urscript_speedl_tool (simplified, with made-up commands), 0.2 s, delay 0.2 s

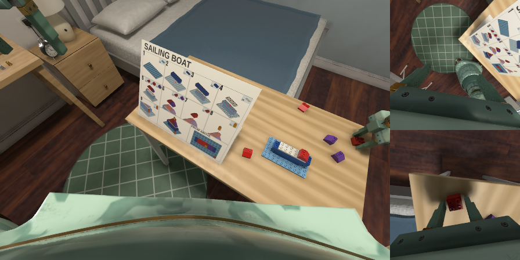R 627 541 238, 0 100 -1, -23 -1 -97, 45. L -336 182 292, 0 100 0, 100 0 -5, 110. Base. Camera 561, -2 88 47, 100 2 0

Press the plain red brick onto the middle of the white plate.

right: speedl(in_tool([0.002, 0.000, -0.002, 0.01, -0.01, -0.01]), a=5)
right: rq_move(255)
left: speedl(in_tool([0.000, 0.000, 0.000, 0.00, 0.00, 0.00]), a=5)
left: rq_move(0)
set_base([0.000, 0.000, 0.00])
